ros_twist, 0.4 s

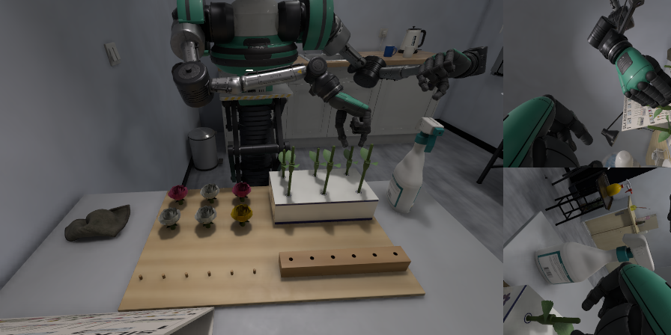R 408 229 972, 49 -3 -87, 13 99 4, 14, tips 15 27 125, 15 68 126, 7 44 74, -10 40 68, -22 39 59. L 426 387 1108, 72 -52 -45, 25 81 -53, 10, tips 15 -29 124, 15 -65 125, 6 -43 74, -10 -40 66, -22 -39 59. Base. Camera 961 -97 1272, -84 6 -54, 9 100 -3

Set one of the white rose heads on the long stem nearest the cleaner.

right_twist: {linear: {x: 0.000, y: 0.000, z: 0.025}, angular: {x: 0.00, y: 0.00, z: 0.00}}
right_gripper: {position: 0.014}
right_thumb: {thumb_x: 0.000, thumb_y: 0.000, thumb_z: 0.000}
right_index: {index_x: 0.000, index_y: 0.000, index_z: 0.000}
right_middle: {middle_x: 0.000, middle_y: -0.003, middle_z: 0.001}
right_ring: {ring_x: 0.000, ring_y: 0.000, ring_z: -0.002}
right_little: {little_x: 0.000, little_y: 0.000, little_z: 0.000}
left_twist: {linear: {x: 0.000, y: 0.000, z: 0.000}, angular: {x: 0.00, y: 0.00, z: 0.00}}
left_gripper: {position: 0.010}
left_thumb: {thumb_x: 0.000, thumb_y: 0.000, thumb_z: 0.000}
left_index: {index_x: 0.000, index_y: 0.000, index_z: 0.000}
left_middle: {middle_x: 0.000, middle_y: 0.000, middle_z: 0.000}
left_ring: {ring_x: 0.000, ring_y: 0.000, ring_z: 0.000}
left_little: {little_x: 0.000, little_y: 0.000, little_z: 0.000}
cmd_vel: {linear: {x: 0.000, y: 0.000}, angular: {z: 0.000}}
